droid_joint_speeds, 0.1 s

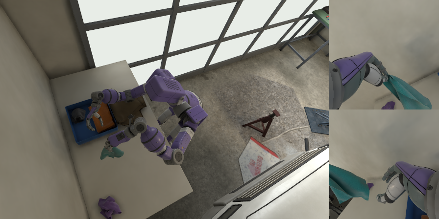R joints 68 23 4 91 74 -77 35, 614 -160 225, 0 92 -38, 100 0 1, 46, tips 15 17 124, 21 77 125, 4 78 125, -13 78 122. L joints 130 29 -59 96 50 -90 51, 619 70 425, 40 -4 -92, -91 9 -40, 0, tips 16 -45 122, 21 -58 125, 4 -57 124, -13 -53 122. Torso joints 371. Base. Camera 680 404 1469, -38 -30 -87, -79 59 15

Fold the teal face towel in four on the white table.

[0.00, -0.01, 0.05, -0.08, 0.09, -0.01, -0.01, 0.52, 0.000, 0.000, 0.000, 0.000, 0.000, 0.000, 0.000, 0.000, 0.000, 0.000, 0.000, 0.000, 0.10, -0.05, 0.05, -0.10, 0.05, -0.06, -0.07, 1.00, 0.000, 0.000, 0.000, 0.000, 0.000, 0.000, 0.000, 0.000, 0.000, 0.000, 0.000, 0.000, 0.000, 0.000, 0.000, 0.00]
